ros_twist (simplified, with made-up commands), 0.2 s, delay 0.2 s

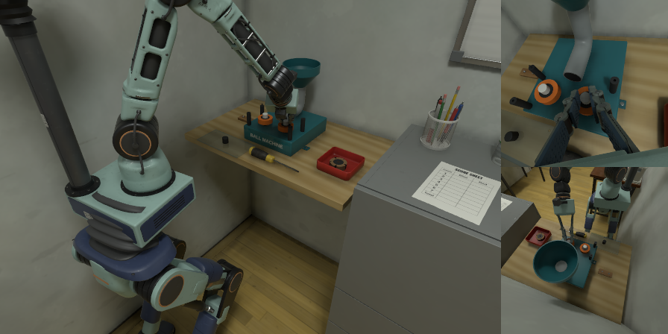R 507 -198 916, 66 20 -72, 29 -96 0, 19. Base. Camera -446 -622 1425, 70 43 -57, 50 -86 -2

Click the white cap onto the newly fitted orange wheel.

twist: {linear: {x: -0.002, y: 0.002, z: 0.000}, angular: {x: 0.00, y: 0.00, z: 0.00}}
gripper: {position: 0.033}
cmd_vel: {linear: {x: 0.000, y: 0.000}, angular: {z: 0.00}}
